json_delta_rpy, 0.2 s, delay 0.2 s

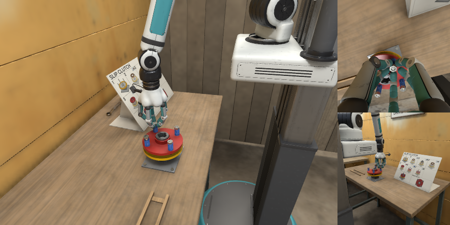R 430 215 130, 0 0 -100, -96 -29 0, 21, tips 0 -18 147, 18 -6 147, 11 15 147, -11 14 147, -18 -6 147. Base. Camera 146 864 591, 28 -81 -51, -95 -30 -4

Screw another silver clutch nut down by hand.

{"arm": {"grip": 0.00, "thumb": {"thumb_x": 0.0, "thumb_y": -3.0, "thumb_z": -0.7}, "index": {"index_x": -0.4, "index_y": 0.0, "index_z": 0.9}, "middle": {"middle_x": -1.7, "middle_y": -2.4, "middle_z": 0.1}, "ring": {"ring_x": -1.6, "ring_y": 2.5, "ring_z": 0.3}, "little": {"little_x": -1.8, "little_y": -1.0, "little_z": -0.5}}}
